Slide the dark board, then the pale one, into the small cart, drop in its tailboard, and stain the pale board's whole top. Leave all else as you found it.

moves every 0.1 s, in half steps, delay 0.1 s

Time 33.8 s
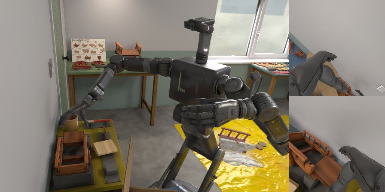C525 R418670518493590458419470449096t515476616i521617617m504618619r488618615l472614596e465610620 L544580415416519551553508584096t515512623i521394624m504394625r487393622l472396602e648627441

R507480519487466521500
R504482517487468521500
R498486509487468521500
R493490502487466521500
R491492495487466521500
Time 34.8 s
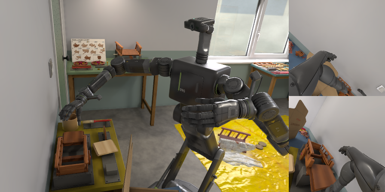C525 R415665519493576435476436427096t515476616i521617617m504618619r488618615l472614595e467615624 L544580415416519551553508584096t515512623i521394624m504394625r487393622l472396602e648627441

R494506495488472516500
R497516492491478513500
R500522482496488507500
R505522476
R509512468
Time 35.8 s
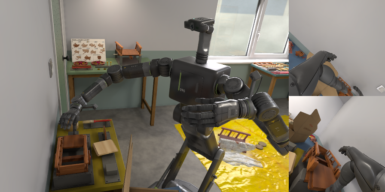C525 R418669502498571430497429429096t515476616i521617617m504618619r488618615l472614595e464623606 L544580415416519551553508584096t515512623i521394624m504394625r487393622l472396602e648626441

R523498406
R525498408
R525498408
R524498409499500502500
R521498415
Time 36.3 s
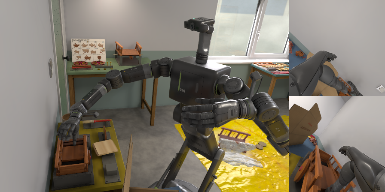C525 R424669477498571430497430429096t515476616i521617617m504618619r488618615l472614595e464626589 L544580415416519551553508584096t515512623i521394624m504394625r487393622l472396602e648626441

R519496424
R513496445
R510498464
R507498480
R506498484
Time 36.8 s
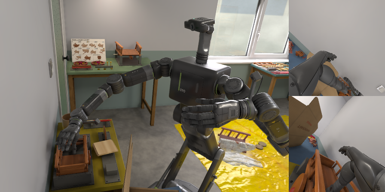C525 R428669462498571429498429429096t515476616i521617617m504618619r488618615l472614595e467628574 L544580414416519551553508584096t515512623i521394624m504394625r487393622l472396602e648626441

R502498491
hold
hold
hold
R501490511t501500501
R499478523500500500500
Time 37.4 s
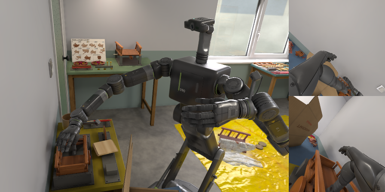C525 R428669460497571430498430429096t514476616i521617617m504618619r488618615l472614595e468627572 L544580415416519551553508584096t515512623i521394624m504394625r487393622l472396602e648626441

R499452531
R507430535500502500500t500499499i500501499m500501499r500501499l500502498
R520422541502508494500t498499499
R531436546506516487500t499499498
R539466547511522481500t500500499m500501500
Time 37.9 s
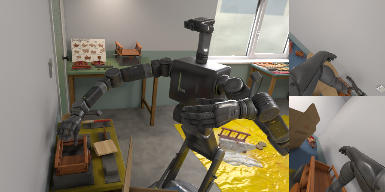C525 R429657467496572431495431428096t515475616i521618616m504618618r488619614l472614595e463619584 L544580415416519551553508584096t515512623i521394624m504394625r487393622l472396602e648626441

R543494542513526476500
R545508539513528476500
R545512537514530478500
R544512538514528478500
R544510538514528478500
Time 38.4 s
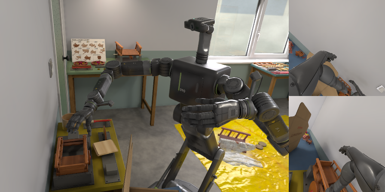C525 R439655478495580440466442426096t515475615i521618616m504619618r488619614l472614595e462613600 L544580415416519551553508584096t515512623i521394624m504394625r487393622l472396602e648627441

R544510538515528476500
R544510538515530476500
R542512537514530478500
R541512538514530478500
R541510538515528476500
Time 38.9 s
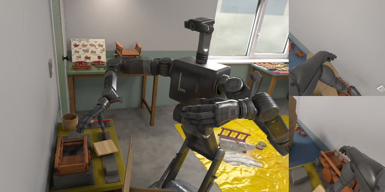C525 R450659488498587451437461433096t515475615i521618616m504619618r488619614l472614595e462612606 L544580415416519551553508584096t515512623i521394624m504394625r487393622l472396602e648627441

R542510537515528476500
R542512537514528478500
R542514537514528478500
R534524535514526478500
R525534530511524481500
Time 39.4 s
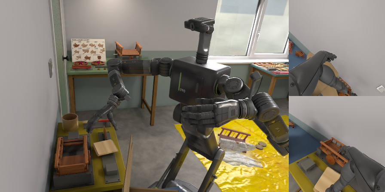C525 R461662498505592462416484448096t515475615i521618616m504619618r488619614l472614595e462612606 L544580415416519551553508584096t515512623i521394624m504394625r487393622l472396602e648627441

R511542518508516488500
R498538506
R493524502
hold
hold
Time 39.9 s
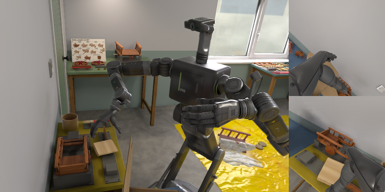C525 R464671501510594467409495458096t515475615i521618616m504619618r488619614l472614595e462616604 L544580415416519551553508584096t515512623i521394624m504394625r487393622l472396602e648627441

hold
R500500503506500502500t500493496i500506496m500506495r500506496l499504496
R500504503512500505500t500489492i500511491m500510492r500511491l498508492e496490480
R500512503521502510500m500510491r500510491l498508492
R500518503527502515500
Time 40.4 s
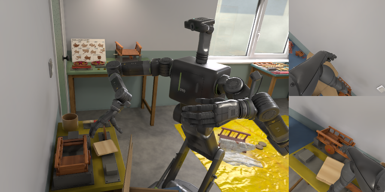C525 R463672502507596472410495457096t515467610i521626610m504627612r488627608l471619590e462615603 L544580415416519551553508584096t515512623i521394624m504394625r487393622l472396602e648627441

R502522504532502518500t500498497l499504495
R502522504534502519500r500501500
R502524504534502519500
R502524504532502518500
R500528506527502515500e506502444
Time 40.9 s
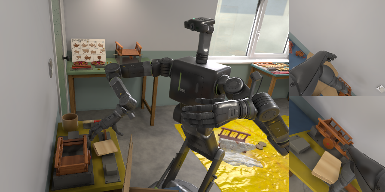C525 R463679503492600500410492457096t515463606i521629607m504630608r488631604l470623586e462615589 L544580414416519551553508584096t515512623i521394624m504394625r487393622l472396602e648627441

R502534504519502511500
R502542504510502506500
R502548504504500501500
R499544504
R500536503
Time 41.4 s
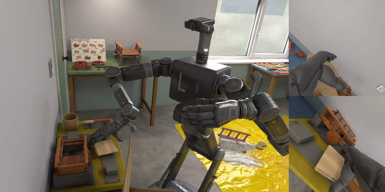C525 R463689504485598512410492457096t515463606i521629607m504630608r488631604l470623585e463618580 L544580414416519551553508584096t515512623i521394624m504394625r487393622l472396602e648626441

R503526503
R507520504
R513512506
R519504506e501500493
R520496507
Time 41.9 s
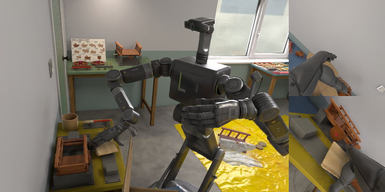C525 R465695505485598512410492457096t515463606i521630607m504630608r488631604l470623585e465623579 L544581414416519551553508584096t515512623i521394624m504394625r487393622l472396602e648626441

R518494507
R509484505
R500470503t500503503i500497503m500497503r500497503l501497504
R494462500493500496500t500508508i500492507m500492507r500491507l502495506
R493462502484500491500t500508508i500497502m500498502r500494505l501498503
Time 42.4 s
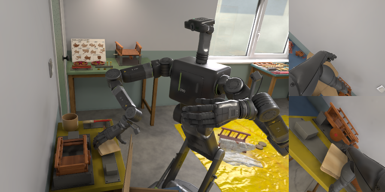C525 R467691505485598511410491457096t515465607i521628609m504629609r488629606l471621588e464621578 L544580414416519551553508584096t515512623i521394624m504394625r487393622l472396602e648627441

R492460501475498486500t500505503i500498501m500499500r500495504l500498502
R490458502469498484500t501500500i500496503m500496503r500497502l501497503
R492458501466498481500t500501500i500497503m500495504r500496503e493480566
R492458501465498483500t500501501i500496503l500499501e496484568
R492458501468496482500t500502502i500497503m500496503
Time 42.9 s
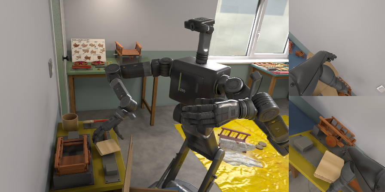C525 R466681504499599488410494458096t515471613i521622614m504622615r488621613l472616593e462617592 L544580415416519551553508584096t515512623i521394624m504394625r487393622l472396602e648627441

R492462501469496484500t500502501
R494470500476498487500t500503502
R496480502484500491500t500505502i500496502m500498501
R499490502491500495500t500501501i500499500m500500501
Rm500501500
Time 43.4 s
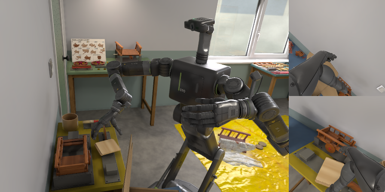C525 R464674503510594468410495457096t515476616i521617617m504618618r488620613l472616593e462616604 L544580415416519551553508584096t515512623i521394624m504394625r487393622l472396602e648627440

Rm500501500
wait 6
R499514504500496500500
R496530505500494500500
R495552506500492500500
R496564505499490502500e504522501
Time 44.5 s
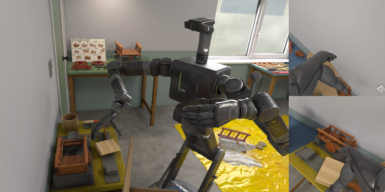C525 R464677503511594468411495455096t515475616i521618616m504619618r488620613l472616593e463617606 L544580415416519551553508584096t515512623i521394624m504394625r487393622l472396602e648627440

R499564504
R500550503t500502501i500498501m500497501r500498502l500498502
R500536503500500500500t500503501i500499500m500498500r500497502
R502526501t500508504i500497502m500497501
R502514501t500501501i500501500m500501500
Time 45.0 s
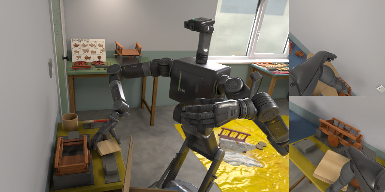C525 R464691503512594468413495451096t515476616i521617617m504617618r488618615l472615594e464623605 L544580415416519551553508584096t515512623i521394624m504394625r487393622l472396602e648627440

Rt500504502i500499501m500499501
Rt500504501i500498501m500498501r500496503l500496503
Rt500498499i500499501m500499501r499500500l500499500
Rr500501500l500501499
Rt500497500r500499501l500500501
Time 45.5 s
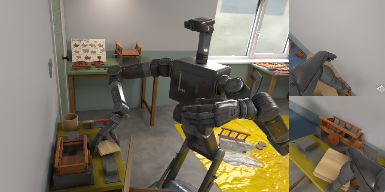C525 R464693503512594468413495451096t515482619i521615618m504616619r488615617l472612597e464624605 L544580415416519551553508584096t515512623i521394624m504394625r487393622l472396602e648627440

R499496502t500504502i500498501m500498501
Rt500502501i501497502l500498501
Rm500498501r500499500
Rm500499501l500501499
Rt500498499i500499501r500498501l500499500
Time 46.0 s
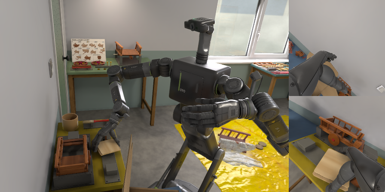C525 R463692503512594468413495451096t515481619i521613620m504614620r488614618l472610598e464624605 L544580415416519551553508584096t515512623i521394624m504394625r487393622l472396602e648627440

Rt500506502i500495502m500497501
Rt500507502i500494502r500497502l499499501
R502496501r500494503l499497502
Rt499506502m500498501
R500496503t499506502i500496502l501497502
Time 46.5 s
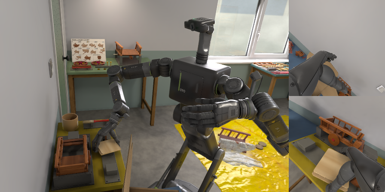C525 R464692503512594468413495451096t516483620i521609622m504611622r488610620l472608600e464624605 L544580415416519551553508584096t515512623i521394624m504394625r487393622l472396602e648627440

Rt498506502i500494503r500499500l501499501
R500496503t498507501m500499500
Rt497507502i499491503m500499500l501496502
Rt497508502i499490503
R502496501t497508502i500490503m500499500
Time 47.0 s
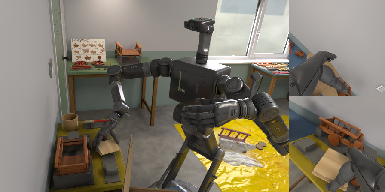C525 R464692503512594468413495451096t517486621i521611622m504610622r488608620l472607601e464623605 L544580415416519551553508584096t515512623i521394624m504394625r487393622l472396602e648627440

Rt497511502l501499501
Rt497512502i500490503m500498500
Rt496512502i500488503l502498501
hold
Rt495510502i500486504r500498501l502496502
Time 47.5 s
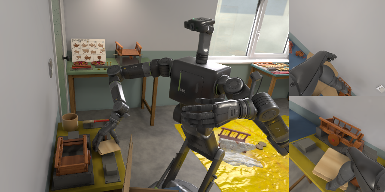C525 R464692503512594468413495451096t517487622i521611621m504608622r488608620l472607601e464623605 L544580415416519551553508584096t515512623i521394624m504394625r487393622l472396602e648627440

R500494503
R500488503
R499474504500502500500i500488504r500497501l502499501
R499458504500504500500
R498434509500506500500e495466512
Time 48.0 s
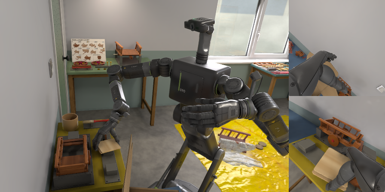C525 R464690504512594468413495452096t516486621i521610622m504607622r488608621l472605601e464622605 L544580415416519551553508584096t515512623i521394624m504394625r487393622l472396602e648627440

R497410516500510500500e494456519
R488404538500518500500e499456534
R480420565500526500500e507462556
R455446575498528499500
R425474565498522499500
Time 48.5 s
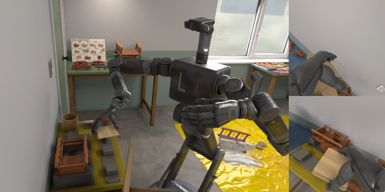C525 R461670511508594467407494463096t516486621i522610622m504608622r488608621l473606601e463613613 L544580414416519551553508584096t515512623i521394624m504394625r487393622l472396602e648626441

R401498541501514498500
R388510516500508500500t495511502i499487504
R384516499
R383518494e491498474
R390524495
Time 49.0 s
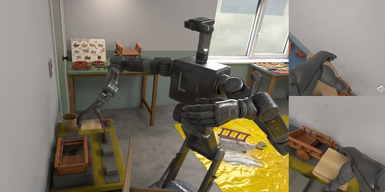C525 R436669519504594465403495475096t515486621i521610622m504608622r488608621l472606601e465611620 L544580415416519551553508584096t515512623i521394624m504394625r487393622l472396602e648626441

R403532495
R430542498
R464544498
R490534499t497510502l502497502
hold
